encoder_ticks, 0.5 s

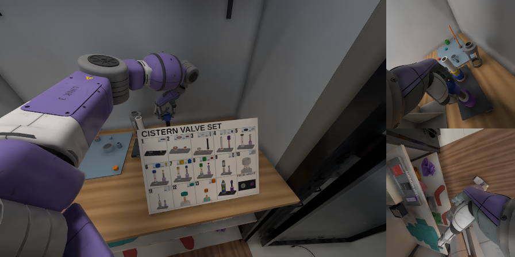R joints -22 30 -10 104 -100 42 -116, 140 -107 677, 11 99 -12, 17 -14 -97, 96, tips 15 -12 123, 21 106 124, 4 106 125, -13 107 122. L joints 127 46 -114 60 86 -113 148, 511 454 1011, 0 0 -100, 76 -65 0, 32, tips 15 -21 124, 24 -68 126, 6 -68 126, -10 -40 66. Torso joints 440. Base. Head 35 37. Camera 153 50 1338, 65 45 -61, 57 -82 0
1800,2391,1940,3233,907,2527,725,96,15,-12,123,21,106,124,4,106,125,-13,107,122,3492,2574,753,2727,3023,760,3730,32,15,-21,124,24,-68,126,6,-68,126,-10,-40,66,440,0,0,2048,2446,2474

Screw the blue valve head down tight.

1800,2391,1939,3233,906,2527,726,96,15,-12,123,21,106,124,4,106,125,-13,107,122,3557,2680,716,2978,2884,874,3518,13,18,-52,115,22,-53,121,6,-54,120,-10,-40,60,441,0,0,2048,2445,2474
